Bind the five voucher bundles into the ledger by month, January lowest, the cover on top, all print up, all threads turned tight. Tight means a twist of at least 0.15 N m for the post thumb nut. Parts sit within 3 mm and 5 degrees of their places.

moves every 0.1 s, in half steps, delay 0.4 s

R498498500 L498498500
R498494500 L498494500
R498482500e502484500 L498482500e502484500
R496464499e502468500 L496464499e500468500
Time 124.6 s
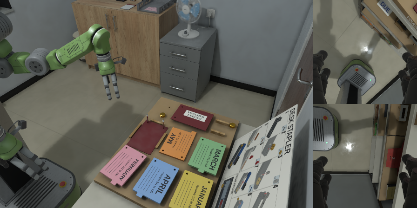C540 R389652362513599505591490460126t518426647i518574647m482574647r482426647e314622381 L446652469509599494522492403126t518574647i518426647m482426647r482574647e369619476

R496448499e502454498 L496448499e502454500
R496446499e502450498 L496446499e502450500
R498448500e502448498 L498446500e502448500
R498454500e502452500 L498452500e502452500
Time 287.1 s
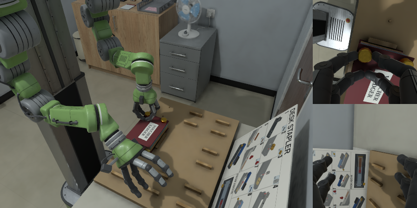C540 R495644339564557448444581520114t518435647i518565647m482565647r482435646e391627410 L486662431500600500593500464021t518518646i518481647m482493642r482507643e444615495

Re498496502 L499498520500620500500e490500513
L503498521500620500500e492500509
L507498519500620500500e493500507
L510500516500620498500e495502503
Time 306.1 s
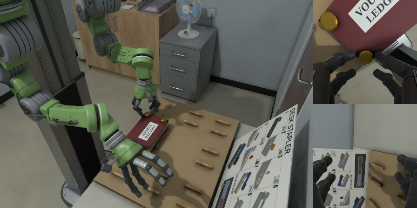C540 R495643339564557448444581520114t518435647i518565647m482565647r482435646e391626410 L486662440500600500404500471033t518525646i518476647m482476647r482524647e440611500

L488498498500430500500
L487498494500410500500
L487500492500406500500
L490502488500406500500
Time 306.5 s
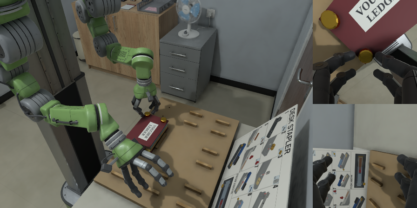C540 R495643339564557448444581520114t518435647i518565647m482565647r482435646e391627410 L486662440500600500405500468033t518525646i518476647m482476647r482524647e440612500

L492506488500410500500t500498500i500503500m500503500r500497500
L495506493500442500500t500496500i500505500m500505500r500495500
L496502497t500496500i500505500r500495500
L498500502500496500500t500496500i500505500m500505500r500495500
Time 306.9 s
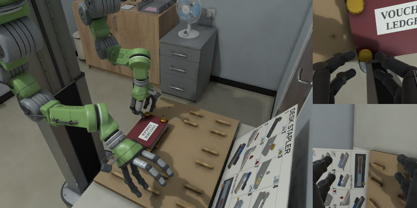C540 R495643339564557448444581520114t518435647i518565647m482565647r482435646e391627410 L484662438501600500442500419033t518525646i518475647m482476647r482524647e440616500

Lt500496500i500505500m500505500r500495500
Lt500498500i500501500m500501500r500499500
Lt500490496i500516494m500514494r500485494
Lt500480491i500530485m500527486r500472486
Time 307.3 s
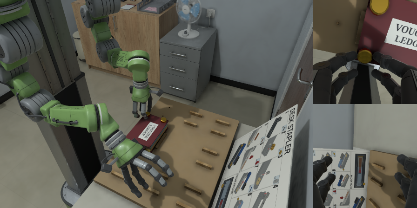C540 R495643339564557448444581520114t518435647i518565647m482565647r482435646e391627410 L483663437501600500473500404026t518521646i518479647m482480647r482520647e441619499

Lt500473486i500539477m500534479r500465479
Lm500525484r500475484
L500498500500504500500t500472485i500540476m500526484r500474484
L500498502500518500500t500472486r500475484
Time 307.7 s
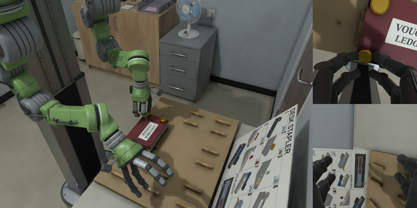C540 R495643339564557448444581520114t518435647i518565647m482565647r482435646e391627410 L483663437501600500473500404021t518519646i518482647m482489644r482511644e441619499

L501498506498532500500m500525485
L501498508498540500500
L501498506500540500500
L499498506500528500500
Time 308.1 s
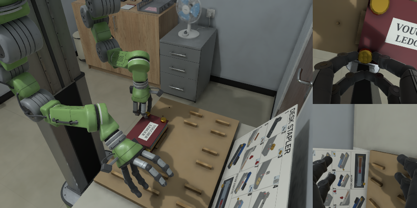C540 R495643339564557448444581520114t518435647i518565647m482565647r482435646e391627410 L483663437500600501471501404019t518518646i518482646m482495641r482505641e441619499

hold
hold
Lt499479491i500531485m500520489r500480489
Lt500493497i500511496m500507497r500493497
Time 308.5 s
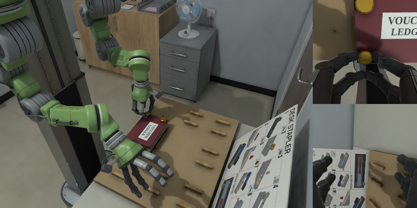C540 R495644339564557448444581520114t518435647i518565647m482565647r482435646e391627410 L484663438500600500447500415018t519517646i518483646m482495641r482505641e441617500

L497496504t500501500i500499500m500499500r500501500
Lt500501500
L498498502t500501500i500499500m500499500r500501500
Lt500501500i500499500m500498500r500501500
Lt500504500i500495500m500493501r500507501
Lt499506500i500494500m500488503r500513503
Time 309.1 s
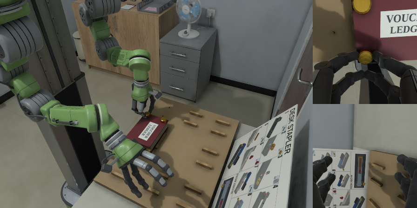C540 R495644339564557448444581520114t518435647i518565647m482565647r482435646e391627410 L484663438500600500445500416022t519520646i518482646m482493642r482506642e440617500

Li500496500m500487503r500514503
Lt499501500m500490503r500511503
Lm500494502
Lm500496501r500504501
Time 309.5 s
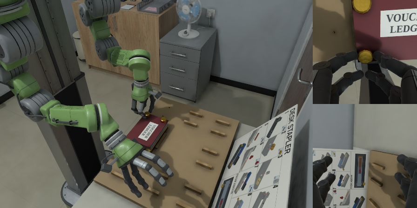C540 R495643339564557448444581520114t518435647i518565647m482565647r482435646e391627410 L483663438500600500445500416028t519523646i518479647m482489643r482510643e440617500

hold
hold
L495496495500458500500
L492494488500418500500
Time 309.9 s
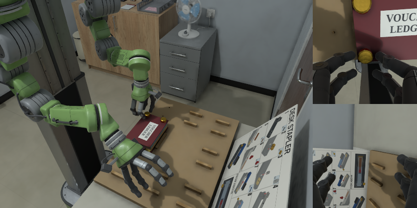C540 R495643339564557448444581520114t518435647i518565647m482565647r482435646e391627410 L483663438500600500445500416034t518525646i518476647m482477646r482523646e440617500

L492498485498398500500
L494502485498404500500t500498500i500503500m500502500r500498500
L497502491500436500500t500496500i500505500m500504500r500496500
L499500496500474500500t500496500i500505500r500496500
Lt500496500i500505500m500504500r500496500
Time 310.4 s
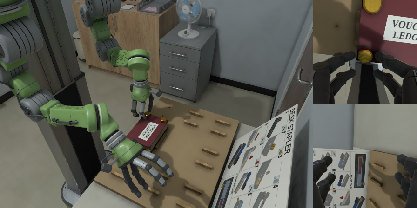C540 R495643339564557448444581520114t518435647i518565647m482565647r482435646e391627410 L483662437500600500470500405033t518525646i518476647m482476646r482524646e441618499

Lt500496500i500501500m500504500r500496500
Lt500496500m500504500r500496500
Lt500496499i500509497m500506498r500494498
Lt500485494i500525490m500521491r500479491
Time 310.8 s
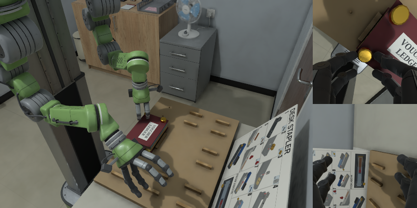C540 R495643339564557448444581520114t518435647i518565647m482565647r482435646e391627410 L482663435501600500516500401027t518522646i518479647m482479646r482521646e442622498

Lt500475487i500538479m500533481r500467481
Lt500475487i500539478m500529483r500470482
L498498500500500500500t500474487i500538478r500477486
Lt500473486i500539477m500523486r500477486
